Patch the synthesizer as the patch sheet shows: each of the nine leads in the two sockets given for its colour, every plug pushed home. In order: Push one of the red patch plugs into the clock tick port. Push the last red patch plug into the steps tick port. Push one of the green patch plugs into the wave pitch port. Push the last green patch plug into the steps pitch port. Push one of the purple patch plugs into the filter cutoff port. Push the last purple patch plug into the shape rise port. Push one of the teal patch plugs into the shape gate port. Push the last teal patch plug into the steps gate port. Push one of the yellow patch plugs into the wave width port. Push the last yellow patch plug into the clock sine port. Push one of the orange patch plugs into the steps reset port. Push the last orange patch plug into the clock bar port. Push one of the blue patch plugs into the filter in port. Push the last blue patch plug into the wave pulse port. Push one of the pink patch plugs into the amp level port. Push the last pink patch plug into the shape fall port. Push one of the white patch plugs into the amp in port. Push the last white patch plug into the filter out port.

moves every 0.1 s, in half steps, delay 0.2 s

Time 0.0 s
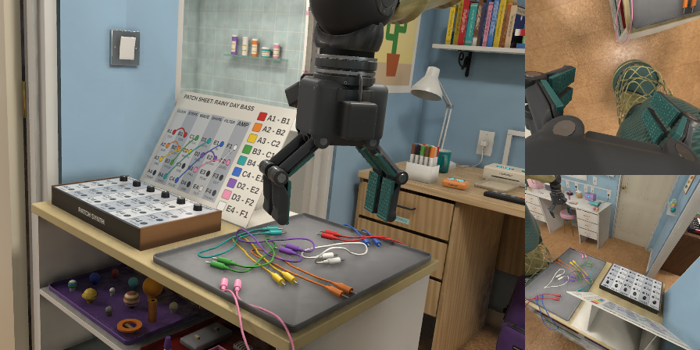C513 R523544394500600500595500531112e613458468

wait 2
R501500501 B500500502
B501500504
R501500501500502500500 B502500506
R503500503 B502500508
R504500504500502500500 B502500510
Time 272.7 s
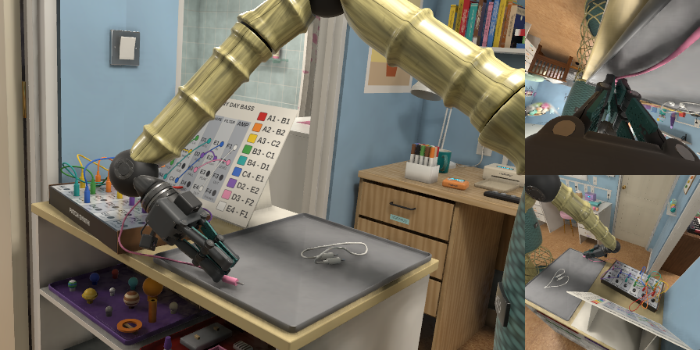C513 R492588464574554459549500587006e529470500

R496378504520546525500e642410549
R493382507524552527500e664438576
R485392516529556525500e653452560
R473406522533558524500e625436507
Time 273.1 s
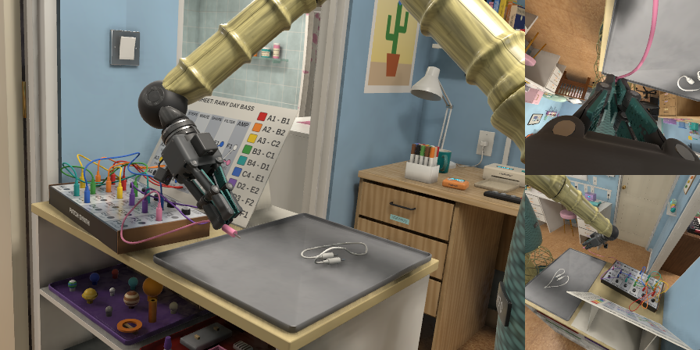C513 R492564464551570450571499571006e551451505

R456430527537560519500e580422452
R444454537540560516500e540420419
R436480549541558512500e504428401
R434500556541556507500e473442390
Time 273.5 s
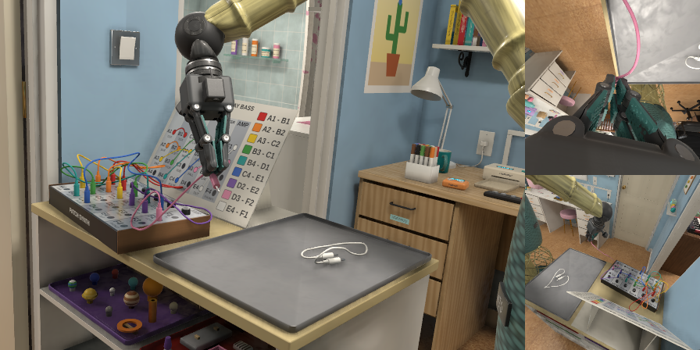C513 R485547470517588455594499534006e577438508

R434512553540552502500e448456382
R430514552542552499500e429468369
R427516555542554494500
R426518559541556490500
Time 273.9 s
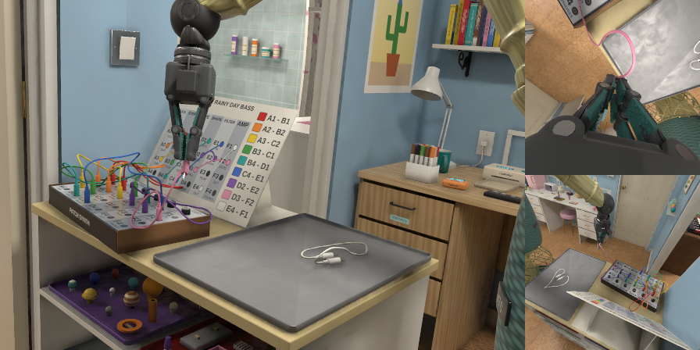C513 R471546482500598479600499493006e573426487

R419520566542556485500
R416522572541556481500
R415524573538556478500e355592411
R416524575532552476500e364612456
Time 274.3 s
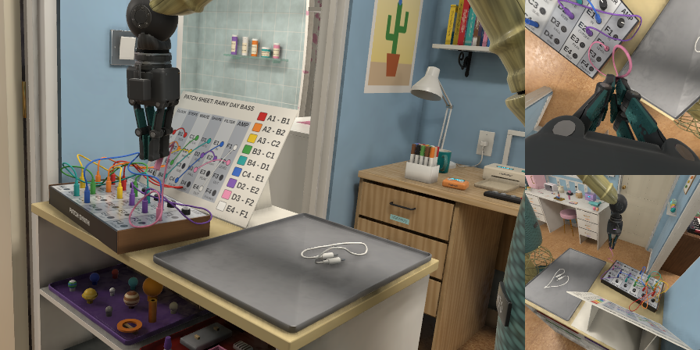C513 R455549495506599508588498452006e551427458

R423526573528546474500e386618517
R432528570522542477500e402622546
R439536566518536479500e409632545
R446554556514530480500
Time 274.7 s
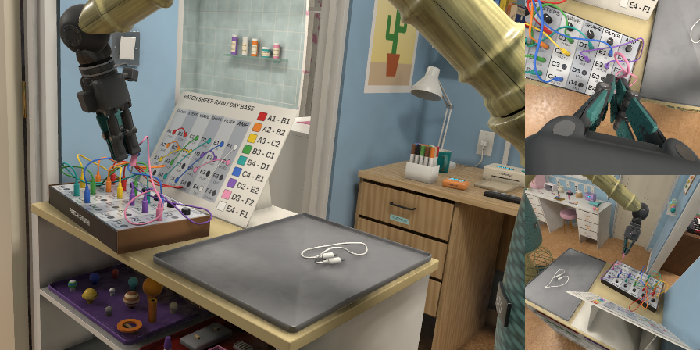C513 R438553512529593523563499423006e523449450

R452568549511526483500
R466574534507516487500
R483576520504508493500
R493560507
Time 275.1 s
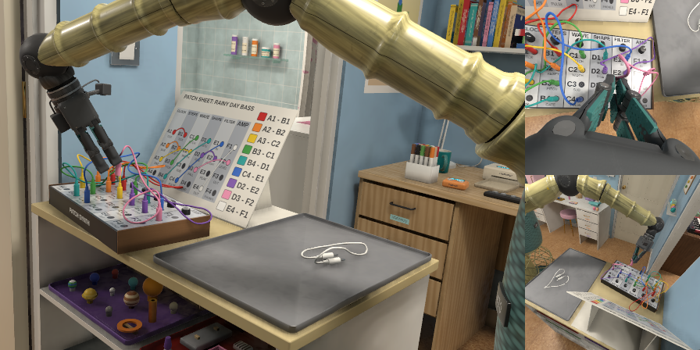C513 R426564524546586522544500410006e506477460

R499538499
R500516497
R501506499
hold
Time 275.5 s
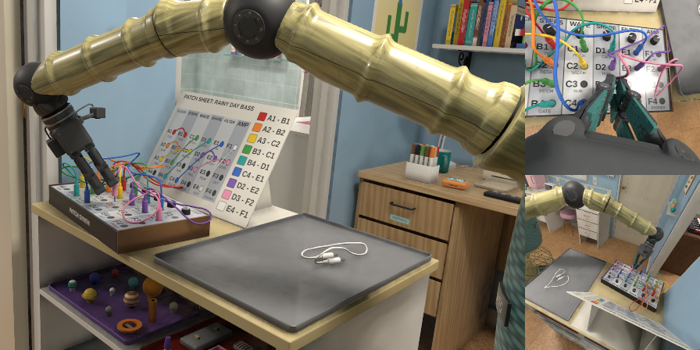C513 R425575526548585523542500409006e501490463

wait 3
R500502500
R501506499500500497500
R501510499
R501512499
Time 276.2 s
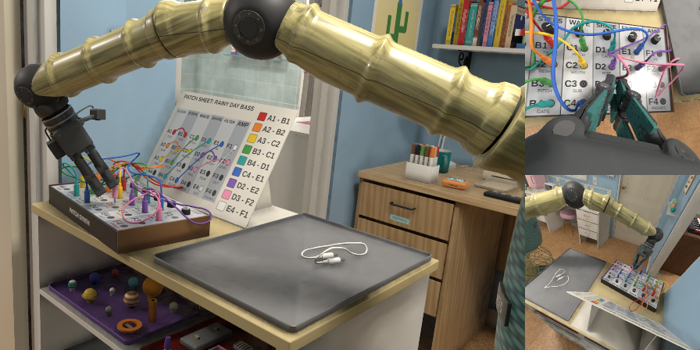C513 R425575526548585523543500410006e501490463

R500510500
R500510500
R500510500
R500512500
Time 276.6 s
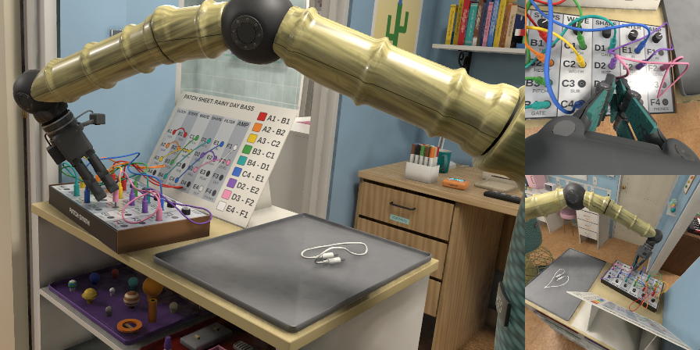C513 R425578526549584523543499410006e500492463

R501516499
R500516500
R500516500
R500520500
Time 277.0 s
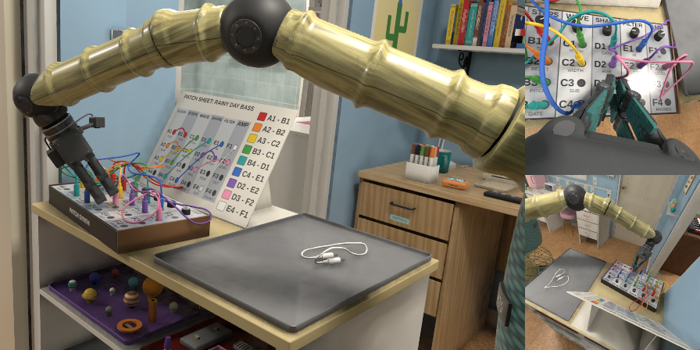C513 R425579526549584523543500410006e500493463

R500524500
R501528499
R500526500
R500530500
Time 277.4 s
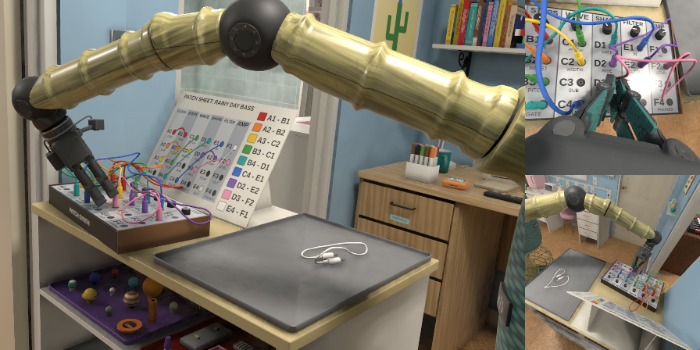C513 R425581525550583523543500410006e499495463

R500534500
R497504503500500500500
R499504501497500503500
hold
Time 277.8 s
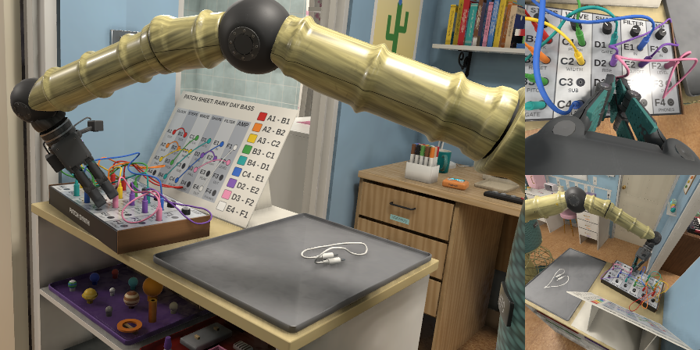C513 R425581525551583524543500410006e498496463

hold
hold
hold
R500500500500500500500
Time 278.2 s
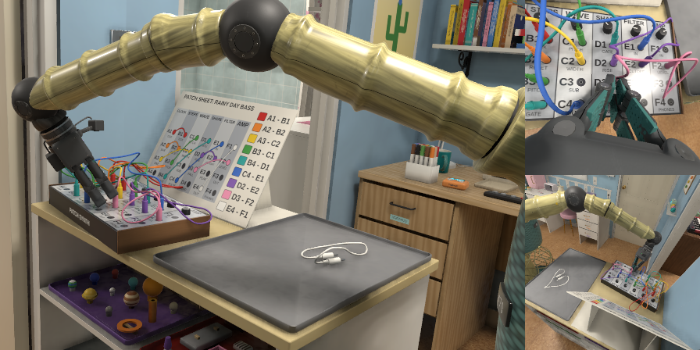C513 R425581526550583524543500410006e499495463

hold
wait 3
R500500500500500500510
R500500500500500500506
hold
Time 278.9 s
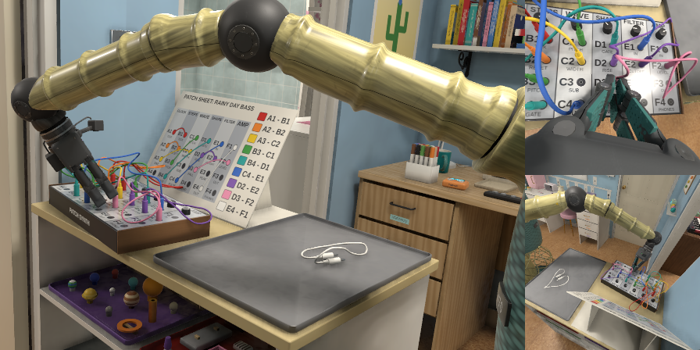C513 R425581526550583523542500409006e499495463

hold
R493488496499500501500
R481468487
R472446483499500501500
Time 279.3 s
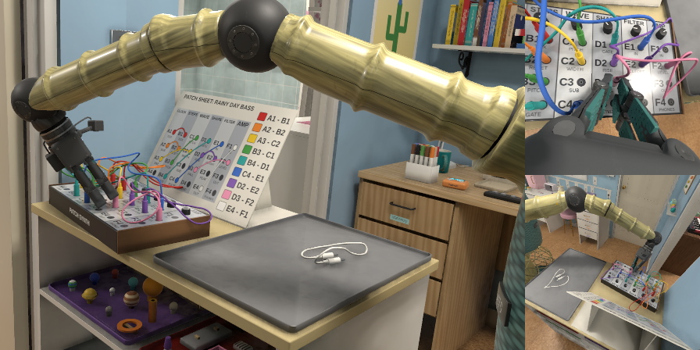C513 R425581526550583523542500409012e499495463

R464428479
R473422479
R494430483
R506448489
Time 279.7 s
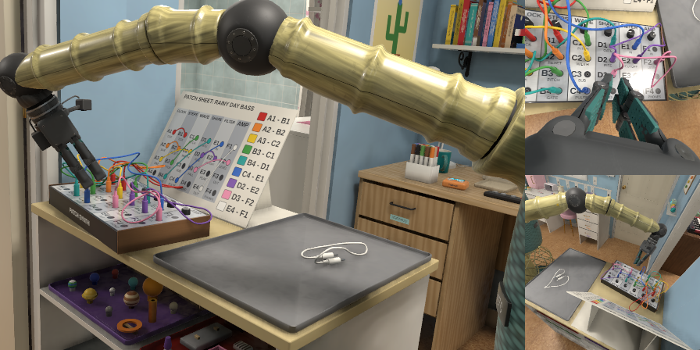C513 R418568522549584523543499410012e498497463

R506474494
hold
hold
hold
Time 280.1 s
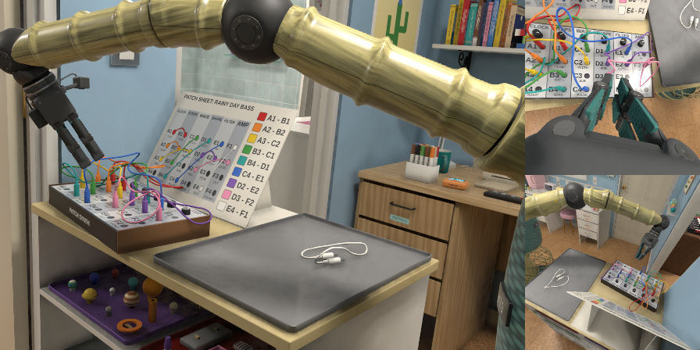C513 R418559520549584523542499409012e500492461

R524492493499490504510
R548490485496480510500
R565486479492470514500
R569494478490464516500e572364472
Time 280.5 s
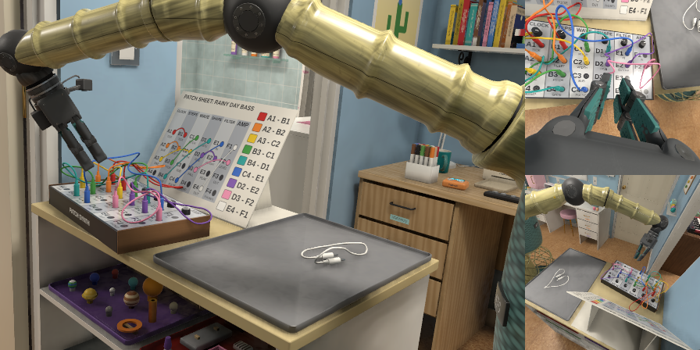C513 R421560520547585524547499412022e501488460

R572502481487462516500e580374483
R579506479483456517500e591380499
R589504478479446519500e608382527
R593506476473438519500e622392561
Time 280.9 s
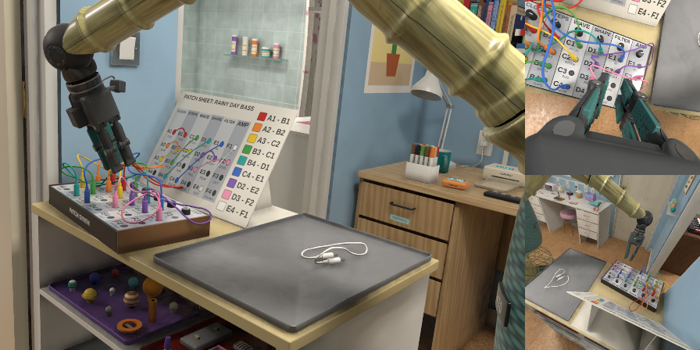C513 R436560515530592527569499428022e515459453

R593508479470436516500e627414593
R590510482469436512500e624438613
R586508486468436507500e609460601
R585508488463436503500e587476580
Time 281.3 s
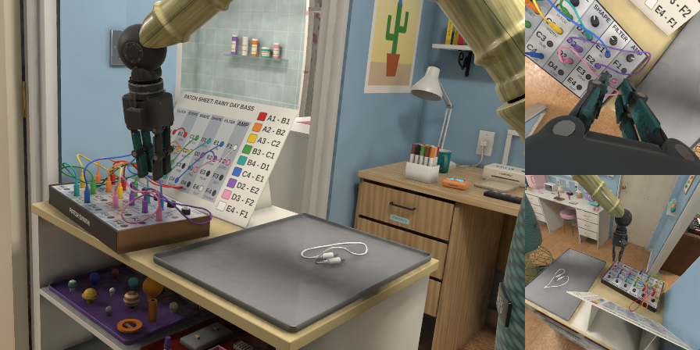C513 R456561510506598517594500466022e540436463

R583510492463434498500e569490567
R583510495463430495500e566506590
R583512498463430489500
R583512500463430483500
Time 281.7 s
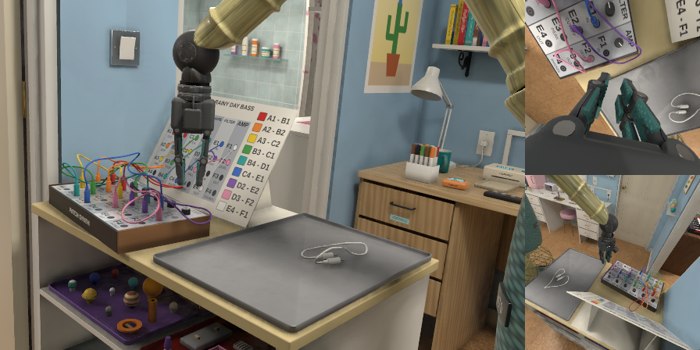C513 R474563507501600493599500516022e560429481

R579514502467428479500
R575514501470428476500
R574514499473430471500
R572514498478432468500e475540531
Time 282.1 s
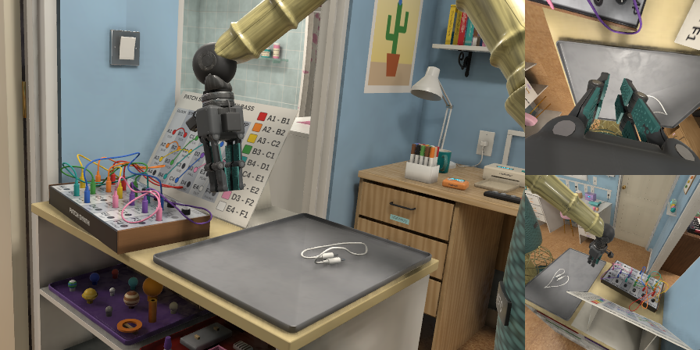C513 R492566507521594475577500564022e572436503

R569516498483434466500e465532513
R568516496487434465500e456522496
R572516492492432462500e447514482
R575518489498432462500
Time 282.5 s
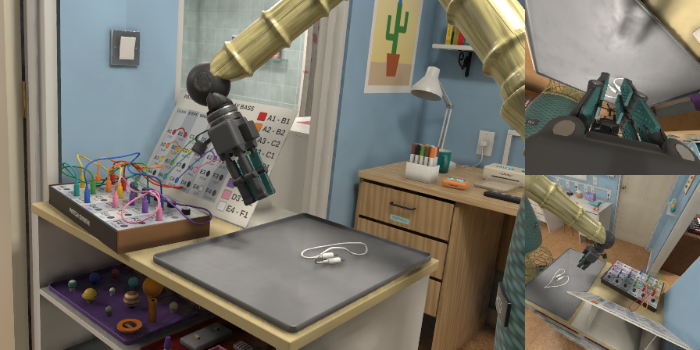C513 R507569506552583479536501593022e570444511

R580524486501432462500
R580530483504436465500e444502454
R579540482507442467500e440506455
R571544485508454474500e442512460
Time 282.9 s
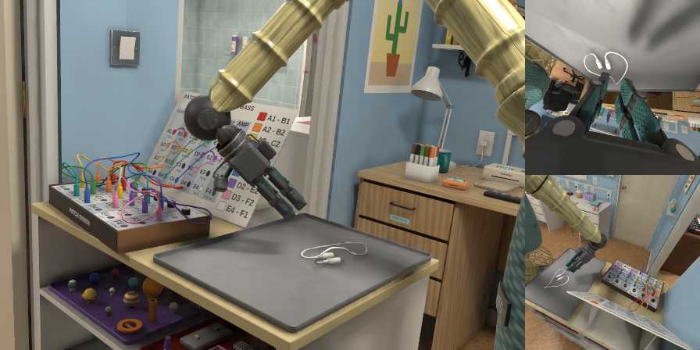C513 R524574503575566510486500599022e560444505

R545540491507474484500
R524530495504490493500
R508516500501498499500
hold
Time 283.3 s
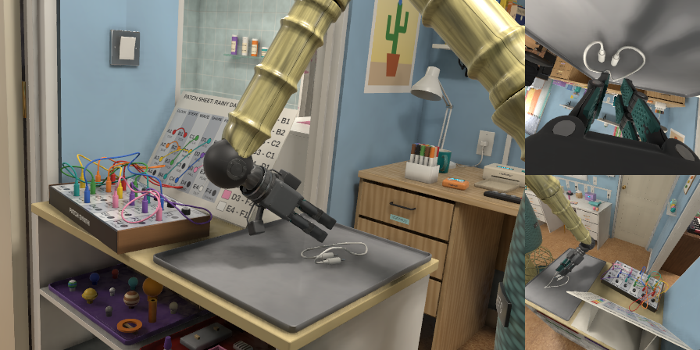C513 R536582500577553535459501591022e549446497

hold
R501512493500500500492
R504526490
R503528491
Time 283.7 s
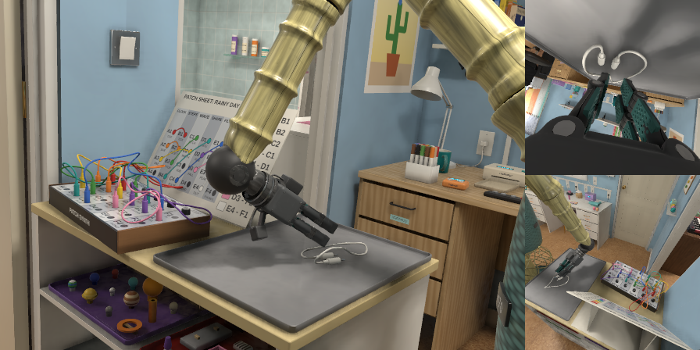C513 R537584500577553535458500591022e547448497

R501522496
R501516499e490514507
R500514500e493512507
R500512500e494508503
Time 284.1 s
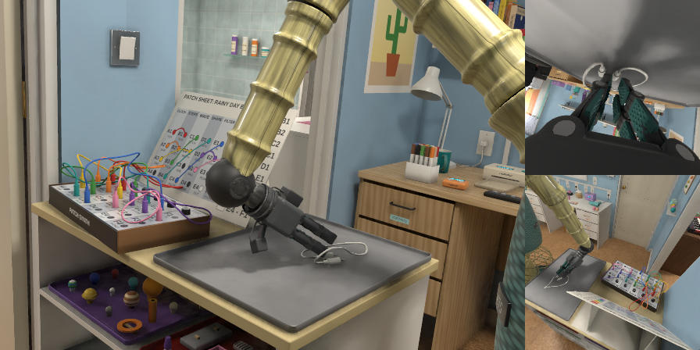C513 R537589499577553535458501591014e543451496

R500506500e496504501
Re499502501
hold
R499500499500500500486
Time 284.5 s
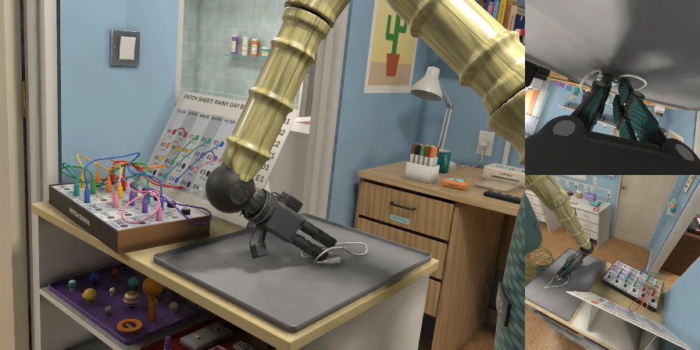C513 R537591499577553535458501591014e542453497

R499500499
hold
hold
hold
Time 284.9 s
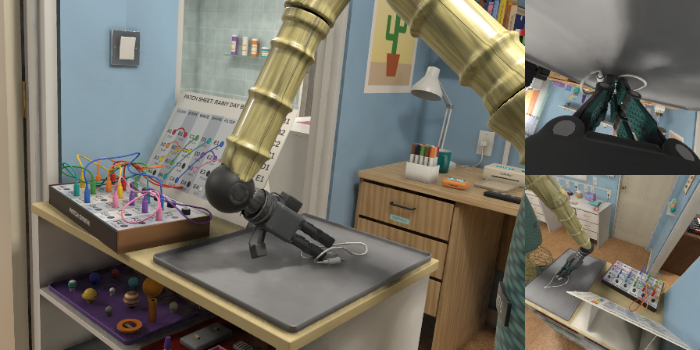C513 R537591499577553535458501591006e542453497

hold
R499472501499504504500
R494442503496512510500e564458515
R487420507493528521500e605444536
R478416512492542531500e629448548
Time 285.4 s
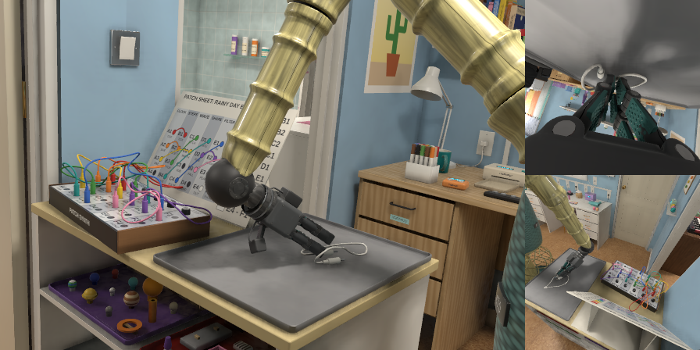C513 R537587499577555533460500592006e544451498

R465430516492550540500e629460551
R458452515493552541500e611478547
R448470513498556542500e594488538
R445482513503558545500e584490529
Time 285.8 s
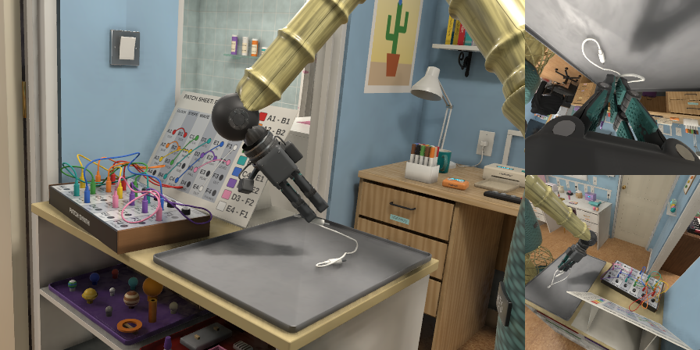C513 R531572501567574507490500600006e569440506

R442490511510558547500e575486515
R442492508515558548500
R442494505519558544500
R443496504522556541500
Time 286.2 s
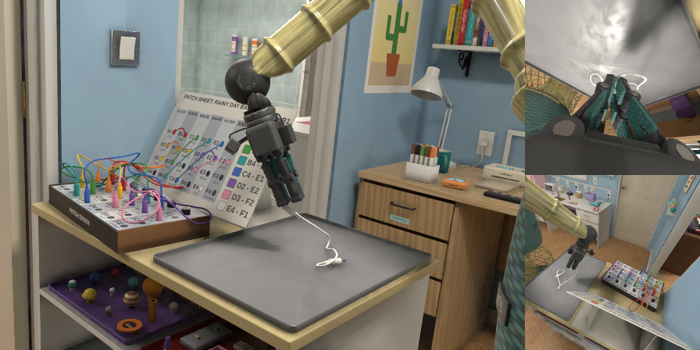C513 R519569504537592488533499595006e587437512

R438498504529556539500
R432496504533558538500e462440393
R428498502537560533500e438448381
R425498502539558529500e416462371
